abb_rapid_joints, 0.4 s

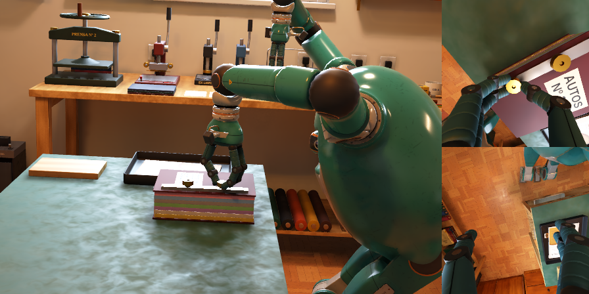R joints 136 89 -54 125 136 -112 -10, 309 -226 280, 0 0 -100, 0 100 0, 126, tips 0 -75 146, 12 74 147, -12 74 147. L joints 99 117 -62 133 110 -84 -158, 350 361 96, 1 0 -100, 94 -35 1, 14, tips 0 16 144, 12 -15 145, -12 -16 146. Torso joints 367. Base. Camera 79 1731 538, 19 -95 -25, -98 -21 5
T_ROB_R: MoveAbsJ [136.1,88.8,-54.0,125.1,136.4,-111.8,-9.9], vmax, fine, tool0;
T_ROB_R: g_MoveTo 126.1;
T_ROB_R: Set_thumb [0.0,-74.9,145.6];
T_ROB_R: Set_index [11.5,73.6,146.7];
T_ROB_R: Set_middle [-11.5,73.6,146.7];
T_ROB_L: MoveAbsJ [98.5,117.3,-62.1,133.4,110.1,-84.2,-157.8], vmax, fine, tool0;
T_ROB_L: g_MoveTo 14.1;
T_ROB_L: Set_thumb [0.0,15.5,144.0];
T_ROB_L: Set_index [11.5,-15.2,145.5];
T_ROB_L: Set_middle [-11.5,-16.2,145.7];
Set_torso [367.1];
Set_base [0.0,0.0,0.0];

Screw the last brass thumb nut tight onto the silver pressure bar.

T_ROB_R: MoveAbsJ [136.0,88.9,-54.0,125.1,136.4,-111.8,-10.0], vmax, fine, tool0;
T_ROB_L: MoveAbsJ [98.8,117.5,-61.8,133.6,110.3,-84.4,-158.1], vmax, fine, tool0;
T_ROB_L: g_MoveTo 15.0;
T_ROB_L: Set_thumb [0.0,16.5,144.0];
T_ROB_L: Set_index [11.5,-16.4,145.6];
T_ROB_L: Set_middle [-11.5,-17.4,145.9];
Set_base [0.0,0.1,0.0];
